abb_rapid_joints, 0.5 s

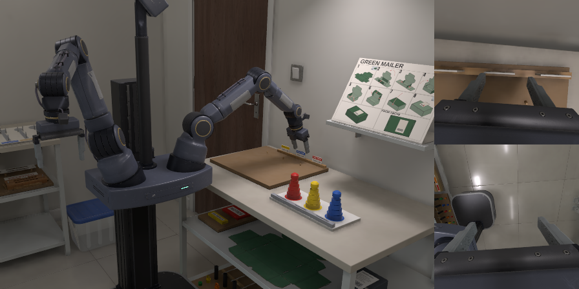R joints 33 -10 3 102 -17 78 -28, 281 -428 327, 0 0 -100, 0 -100 0, 110. L joints 77 38 -20 68 19 35 -11, 80 822 85, 0 36 -93, 100 -2 0, 74. Torso joints 539. Base. Camera 1526 -768 754, -77 56 -30, 59 81 1
T_ROB_R: MoveAbsJ [32.7,-9.9,2.6,101.9,-17.1,78.3,-28.0], vmax, fine, tool0;
T_ROB_R: g_MoveTo 110.0;
T_ROB_L: MoveAbsJ [76.7,38.4,-19.9,67.9,19.5,34.7,-11.0], vmax, fine, tool0;
T_ROB_L: g_MoveTo 74.2;
Set_torso [539.4];
Set_base [0.0,0.0,0.0];

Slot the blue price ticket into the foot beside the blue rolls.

T_ROB_R: MoveAbsJ [32.7,-9.9,2.6,101.9,-17.2,78.2,-28.0], vmax, fine, tool0;
T_ROB_L: MoveAbsJ [79.7,41.0,-18.8,63.1,20.6,36.3,-12.5], vmax, fine, tool0;
Set_base [-0.1,0.0,0.0];
